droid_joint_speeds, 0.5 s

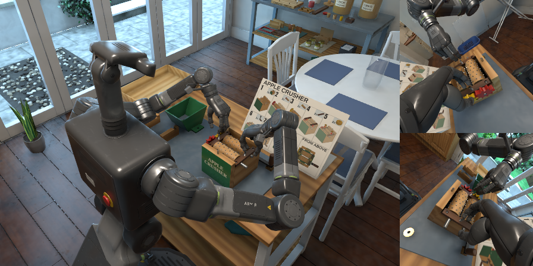R joints 58 35 -43 94 89 -88 -44, 464 -124 189, 1 1 -100, -2 100 1, 31, tips 15 24 124, 24 70 125, 7 70 125, -10 42 59, -22 41 53. L joints 55 19 -34 88 79 -99 -36, 462 61 192, -11 -2 -99, -3 100 -1, 31, tips 15 -24 125, 24 -70 126, 7 -70 126, -10 -42 59, -22 -41 53. Torso joints 324. Base. Camera -295 -637 1035, 53 55 -65, 72 -69 0

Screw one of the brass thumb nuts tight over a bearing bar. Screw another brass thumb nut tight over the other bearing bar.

[0.01, 0.03, 0.03, -0.01, 0.03, -0.03, -0.02, 0.66, 0.000, 0.000, 0.000, 0.000, 0.000, 0.000, 0.000, 0.000, 0.000, 0.000, -0.001, 0.008, 0.000, -0.001, 0.005, 0.02, 0.04, 0.03, 0.01, 0.04, -0.04, -0.01, 0.67, 0.000, 0.000, 0.000, 0.000, 0.000, 0.000, 0.000, 0.000, 0.000, 0.000, 0.001, 0.009, -0.001, 0.001, 0.005, 0.000, 0.000, 0.000, 0.000]
